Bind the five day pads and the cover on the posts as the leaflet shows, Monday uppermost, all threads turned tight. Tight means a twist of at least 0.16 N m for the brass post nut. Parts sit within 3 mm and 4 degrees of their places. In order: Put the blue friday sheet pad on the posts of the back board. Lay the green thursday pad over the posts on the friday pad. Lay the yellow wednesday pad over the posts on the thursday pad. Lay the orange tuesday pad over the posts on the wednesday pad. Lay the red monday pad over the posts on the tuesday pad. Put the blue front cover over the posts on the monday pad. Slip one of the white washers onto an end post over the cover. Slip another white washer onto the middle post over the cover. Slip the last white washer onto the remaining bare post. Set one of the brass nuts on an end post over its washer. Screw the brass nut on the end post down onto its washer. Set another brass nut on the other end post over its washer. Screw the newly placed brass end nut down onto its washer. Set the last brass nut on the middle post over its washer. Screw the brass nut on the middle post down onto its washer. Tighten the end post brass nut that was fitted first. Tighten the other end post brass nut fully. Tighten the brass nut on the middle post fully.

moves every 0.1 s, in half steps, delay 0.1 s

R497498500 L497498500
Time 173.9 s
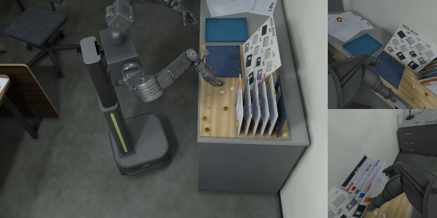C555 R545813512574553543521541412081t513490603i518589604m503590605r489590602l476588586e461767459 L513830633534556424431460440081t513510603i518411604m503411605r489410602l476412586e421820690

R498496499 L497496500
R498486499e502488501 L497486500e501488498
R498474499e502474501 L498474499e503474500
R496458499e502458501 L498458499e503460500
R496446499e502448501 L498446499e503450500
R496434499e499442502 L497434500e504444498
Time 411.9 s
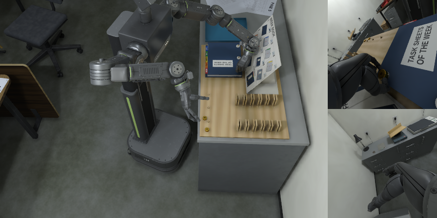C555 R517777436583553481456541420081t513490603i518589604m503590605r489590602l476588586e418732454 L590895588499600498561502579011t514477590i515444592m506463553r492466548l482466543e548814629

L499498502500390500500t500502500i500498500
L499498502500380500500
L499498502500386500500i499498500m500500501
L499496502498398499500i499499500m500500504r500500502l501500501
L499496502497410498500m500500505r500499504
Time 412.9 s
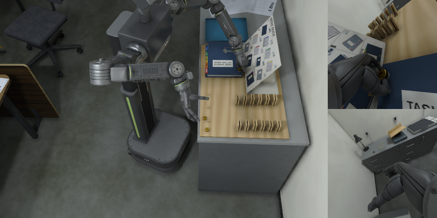C555 R517777436583553481456541420081t513490603i518589604m503590605r489590602l476588586e419732454 L590895588501600499453501588015t514480591i514441592m506464561r492466553l482467548e542802651

Lr500500502
Ll501500501
Lt501496500i501505500
L497498500500502500500t501495500i501506500
L497498500500506500500i501506500
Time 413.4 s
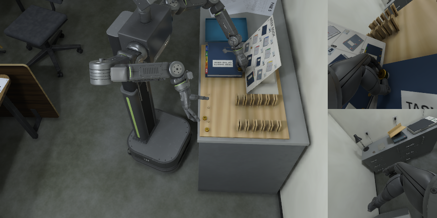C555 R517777436583553481456541420081t513490603i518589604m503590605r489590602l476588586e419732454 L590895588501600498453502588013t514479591i514443592m506463562r492466555l482467550e542803651

L497498500500510500500t500499499i500503498
L497500500500522500500t500495497i501506496m500500498r500500498l500500499
L497500500500550500500t501491496i502510494m500500497l500500498
L497498500500580500500r500500497
L496498499498606499500t501490497i502511496m500500497l500500498
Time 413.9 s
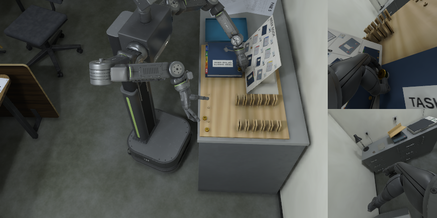C555 R517777436583553481456541420081t513490603i518589604m503590605r489590602l476588586e419732454 L590895588500600499470501595011t514477590i514445591m506463560r492466554l482467548e541805651

L496498499498620499500r500500498l501500498
L496498499497628500500m500500497r500500498
L496498499499628502500i502511495r500500498l500500498
L496498499499598502500
L494496501500558500500m500500498r500500498l500500498
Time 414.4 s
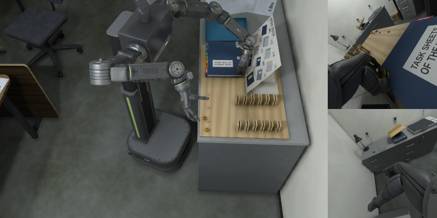C555 R517777436583553481456541420081t513490603i518589604m503590605r489590602l476588586e419732454 L590895588499600498552502586010t514477590i514445592m506463556r492466551l482467546e546813635

hold
hold
L496498502t501490496m500499498r500499498l500499499
hold
hold
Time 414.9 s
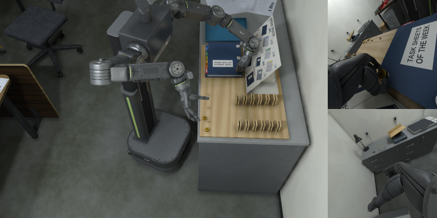C555 R517777436583553481456541420081t513490603i518589604m503590605r489590602l476588586e418732455 L590895588498600498565503576011t514477591i514445592m506462554r492466548l482466544e548814627

hold
L497498500500500500500
Lr499499499l500499499
hold
hold
L496498502501482498500t500493497i501507496
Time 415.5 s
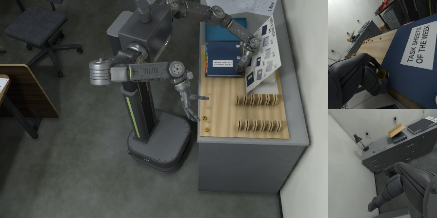C555 R517777436583553481456541420081t513490603i518589604m503590605r489590602l476588586e418732454 L590895588498600497565503576011t514477591i515445592m506462553r491465547l482465542e548814626

L496498502502462497500t500498499i500502499
L498498503503430500500t500501500i500499500
L498498503501406498500t500502500i500499500
L498498503500388500500t500503500i500498500
L498498503501380498500i500498500
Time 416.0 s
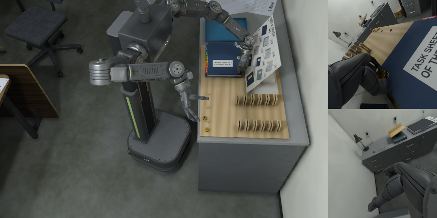C555 R517777436583553481456541420081t513490603i518589604m503590605r489590602l476588586e418732454 L590895588499600499531501595014t513479591i514443592m506462553r491465547l482465542e545813637

L499498502498386499500
L499496502498396499500t501500500
L500494500497414498500e506448525
L498494499496444499500t500499500
hold
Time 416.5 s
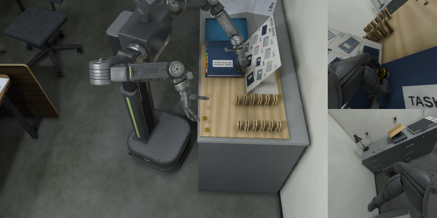C555 R517777436583553481456541420081t513490603i518589604m503590605r489590602l476588586e419732454 L590895589501600500459500591016t514480591i514441592m506462553r491465547l482465542e541806650

Lm500501504r500500503l500501503
L494498501498498499500m500502506r500501503
L497498500m500501506r500501506l501502505
Lm500500505l500501502
Lt501499500i500502499m499500504r500500505l501501504
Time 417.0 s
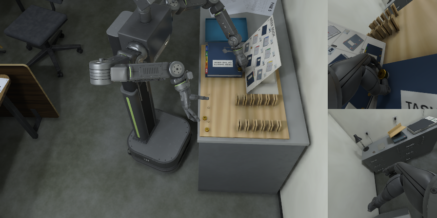C555 R517777436583553481456541420081t513490603i518589604m503590605r489590602l476588586e419732454 L590895589501600498453502588014t514480591i514441592m506464559r491466552l482467547e541803651

L497498500500502500500t501495500i500506500r500500503
L497498500500504500500
L497498500500508500500t500497500i500500499l500500501
L497500500500512500500t500498499i501503498
L497500500502536501500t500494497i501507496m501500498r500500498l500499498
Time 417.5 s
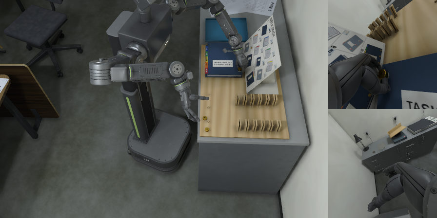C555 R517777436583553481456541420081t513490603i518589604m503590605r489590602l476588586e419732454 L590895588501600498455502589011t514477591i514443592m505464562r491466555l482467550e541803651

L498500499500566500500t501491496i502511495m501500497l501500498
L498498499500594500500r500500497l501500498
L497498498498614499500i502511495m500500497l501500498
L496498499497624500500m500500497r500500498
L496498499497630500500r500500498l500500498
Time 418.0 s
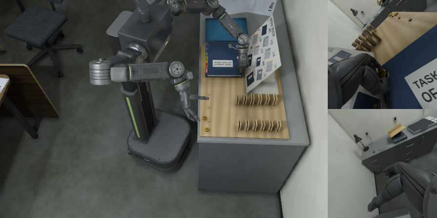C555 R517777436583553481456541420081t513490603i518589604m503590605r489590602l476588586e419732454 L590895588500600499509501600010t515477590i514444591m506464558r492466552l483467547e542810646

L496498499497616500500i502511496m500500497r500500498l500500498
L496496499500578500500
Lm500500497r500500498l500499498
hold
hold
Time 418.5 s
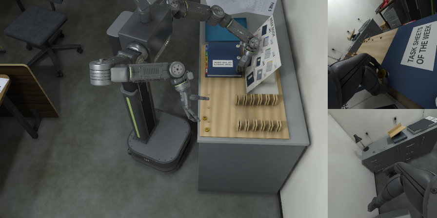C555 R517777436583553481456541420081t513490603i518589604m503590605r489590602l476588586e419732454 L590895588499600498564502576010t515477591i515445592m506464554r492466550l482466544e548814627

Lt501490496m500499499r500499498l500499499
Lt500491497i501508496r500499499
L496498502500486500500t500496499i500504499
L496498502500468500500t500501500i500499500m500501501r500501501l500501501
L498498503500438500500
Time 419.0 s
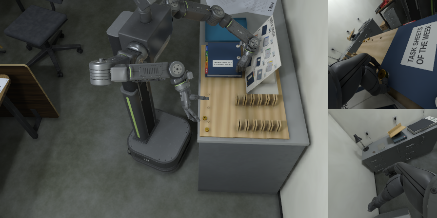C555 R517777436583553481456541420081t513490603i518589604m503590605r489590602l476588586e418732454 L590895588499600498562502578011t514477591i514445592m506463553r492465548l482465543e548814627

L498500503501412498500t500502500i500498500
L499498502501392498500t500502500i500498500
L499498502498382499500t500502500
L499496502498388499500t500501500
L498498503497400498500i500499500m500500501r500500501
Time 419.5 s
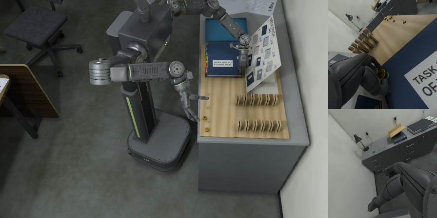C555 R517777436583553481456541420081t513490603i518589604m503590605r489590602l476588586e418732454 L590895588500600500501500600015t514480591i514442592m506464554r492466549l482466544e542811644

L499496502497412498500e505450529
L498496499496438499500
L497494498496464499500
Lt500499500m500500503r500500502l500500501
Lm500500505l501501504
